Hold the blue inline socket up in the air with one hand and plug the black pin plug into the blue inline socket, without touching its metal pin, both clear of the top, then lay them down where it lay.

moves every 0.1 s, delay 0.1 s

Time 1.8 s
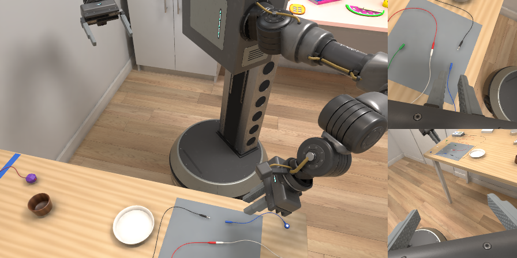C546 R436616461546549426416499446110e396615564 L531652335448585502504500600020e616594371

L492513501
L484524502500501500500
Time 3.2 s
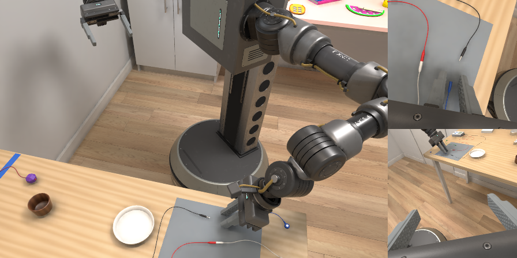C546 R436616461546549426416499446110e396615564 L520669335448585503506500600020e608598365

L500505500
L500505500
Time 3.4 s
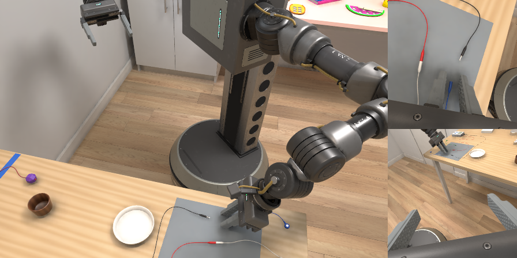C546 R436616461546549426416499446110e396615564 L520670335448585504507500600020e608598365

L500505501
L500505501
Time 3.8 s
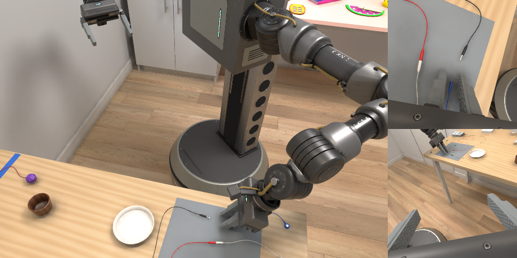C546 R436616461546549426416499446110e396615564 L520671335448585503507500600020e608598365

hold
hold
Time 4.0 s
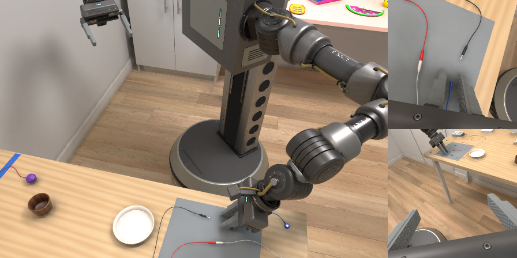C546 R436616461546549426416499447110e396615564 L520671335448585504507500600020e608598365

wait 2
L500500500500500500480
hold
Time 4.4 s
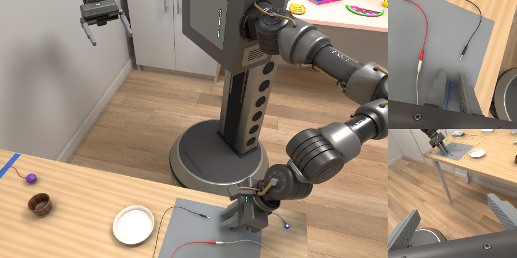C546 R436616461546549426416499446110e396615564 L520671335448585504507500600020e608599365

hold
hold
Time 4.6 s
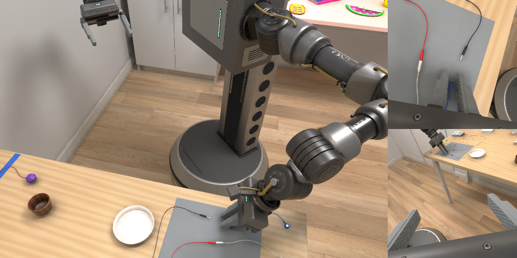C546 R436616461546549426416499446110e396615564 L520671335448585503507500600007e608599365

hold
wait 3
R508504491499500500492 L499484501
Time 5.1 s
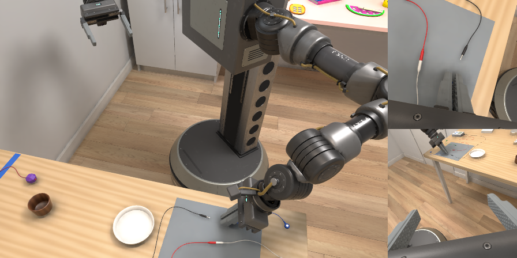C546 R436616461546549426416499446110e396615564 L520671335448585504507500600004e608599365

R517508481498500500485 L499468502500498500500
R525512472498500501500 L499453504502492501500
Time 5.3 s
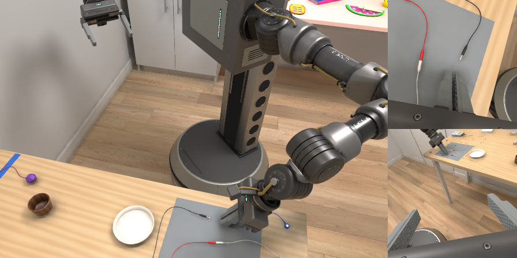C546 R436617460546549426415499447110e396615563 L520670335448585504507500600004e608598365

R529513467497500501491 L499448507504485503500
R531514464497500501500 L498444510506480504500
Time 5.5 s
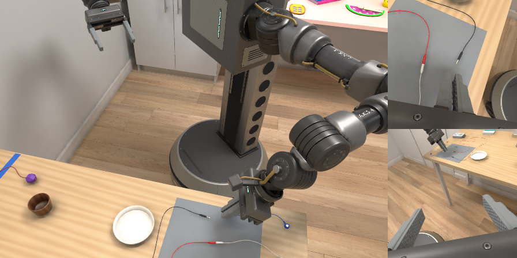C546 R441619454546548425416498446095e396618557 L520661336447585502502499600004e609597366

R532515464497501500493 L497446512507478504500
R532515464497501501500 L496457512509477502500
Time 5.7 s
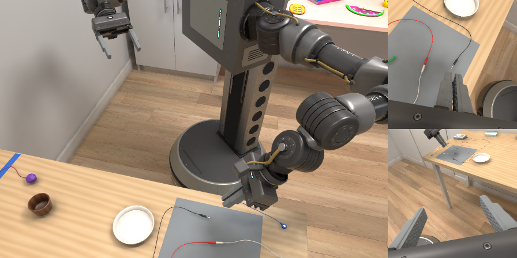C546 R448622447546547425416496446086e397621549 L519649338445583497489496599004e612595368

R532516463496501501492 L496471512512476500500
R532516463496500501500 L496484513515475499500
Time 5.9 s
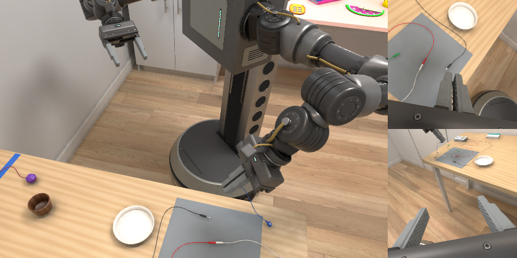C546 R454625440545546423415495447079e399624540 L519640340444582493473490596004e613595368

R532516463497500500492 L496490513516475499500
R532515463497501501500 L496494514516475498500
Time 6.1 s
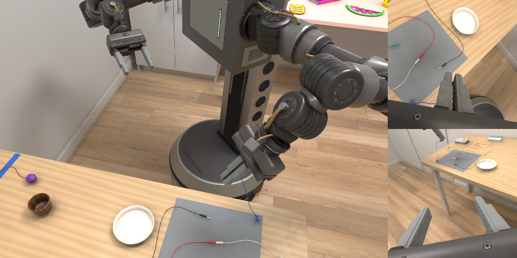C546 R462629431545543422416493447065e404630528 L518636343446584492453478586004e610595367

R531514465497501501492 L496495514515476498500
R524512473497501501500 L497497511512482499500
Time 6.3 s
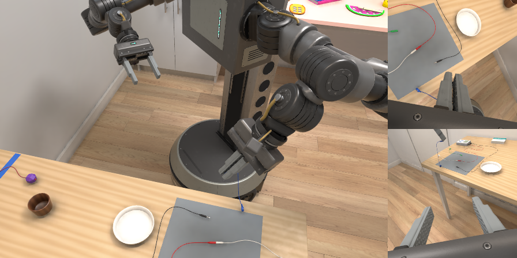C546 R467631425545543421415492447063e406631524 L517635345448585492442472577004e608595366

R515507482 L498499507508488499500
R510505488 L499499505506492499500
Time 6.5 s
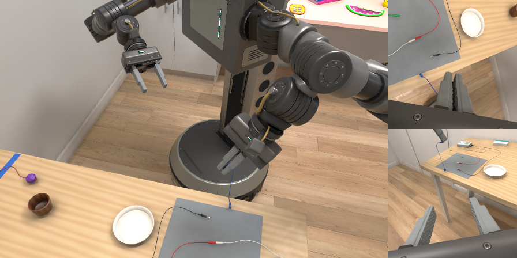C546 R473634419544541420415490448055e410634518 L517634348450586492432466565004e606596364

R509504490499500500500 L499499505505493499500e496499499
R509505490498500500500 L499500505505493500500e498499499
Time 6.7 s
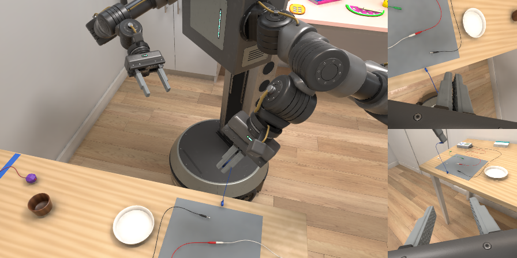C546 R475635416544541420415490448055e412635515 L516634349451587493428464559004e605596364

R509505489 L499500504504493500500e499500500
R510505488499500500493 L499501505505492499500
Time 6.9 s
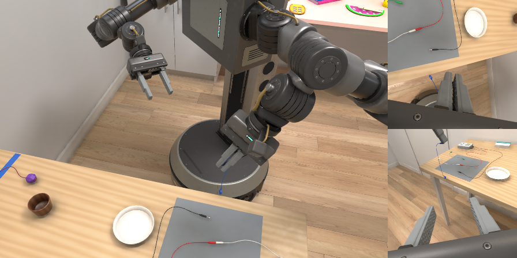C546 R477636414544540420415489448055e413637514 L516634350451587493425462555004e605595363

R511504487499500500500e504502493 L499502505505491498500e501485502
R513506486e511508487 L498503506505490498500e502478503
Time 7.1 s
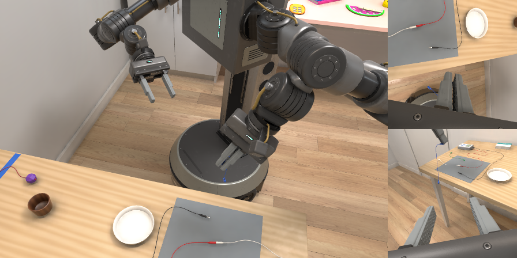C546 R479637412544539419415489448055e415638512 L516634350451587493422460549004e605595363

R513506485498501501500 L497503506506488498500e503471505
R514506485498500501492 L495503508507486498500e501466505
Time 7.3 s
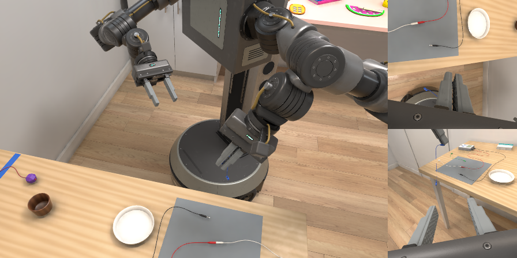C546 R481638409544539419415488448048e417639510 L516635351452587493420460545004e605594364

R517508480 L493504511508481496500e496446507
R524511472498500500492 L491510515509475493500e487433507
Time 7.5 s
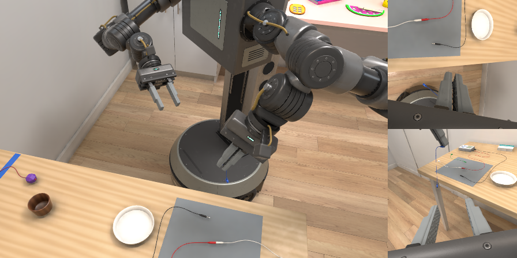C546 R485639405544538418415487448040e422642505 L517635352453588493416459536004e606586365

R530515466497501500500 L492517517509471491500e475434504
R531516463496501500497 L493522517508470491500e466448500
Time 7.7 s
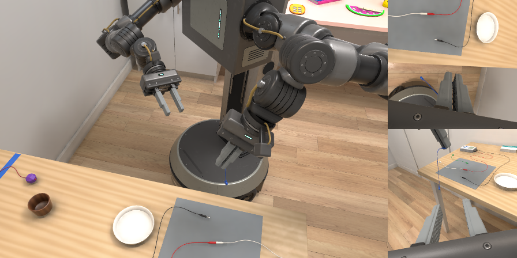C546 R490642399544537418415486449032e428644500 L515638354460591490409462518004e602572367

R530517461497501501500 L496523514507471492500
R527517460 L498524513507473492500
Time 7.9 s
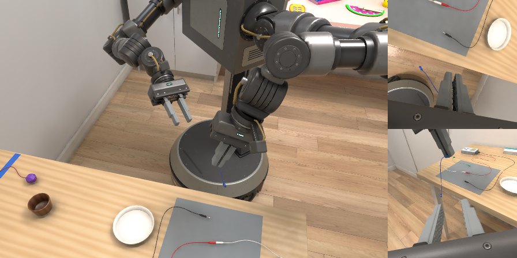C546 R495645393543535417415485449029e431646497 L514641357466593488406466502004e598567366

R524516462 L498523512507474493500
R519516465499500500500 L498522513506475493500
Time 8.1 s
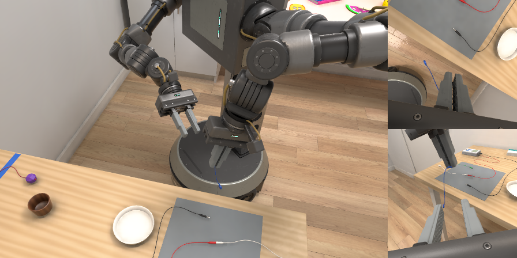C546 R501648385543535417415484450029e438647492 L513646359474596487406472482004e590561366

R515514471 L498518511505479494500
R511510477 L498514508504484495500
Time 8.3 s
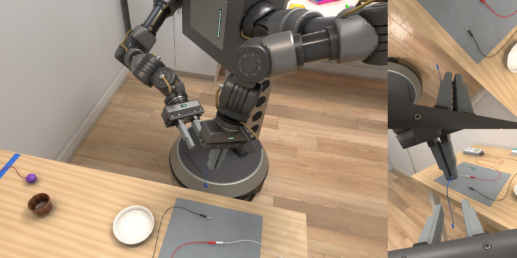C546 R505651378543535417415484450029e443646488 L513651362481597487409477465004e581557365

R507506486e509494491 L499509505503490497500
R503502493
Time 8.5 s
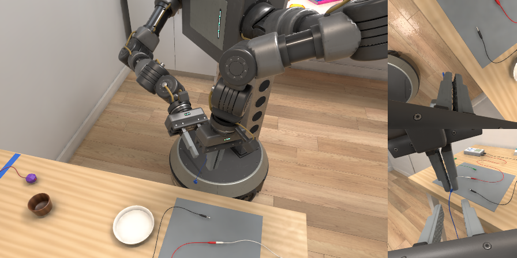C546 R507654373543534417415484450029e447646485 L512654364486598488413482453004e575555364

hold
hold
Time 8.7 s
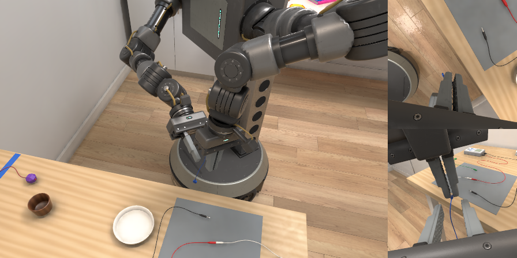C546 R508654371543534416415483450029e448644484 L512655364488599489415484450004e573555364

hold
hold
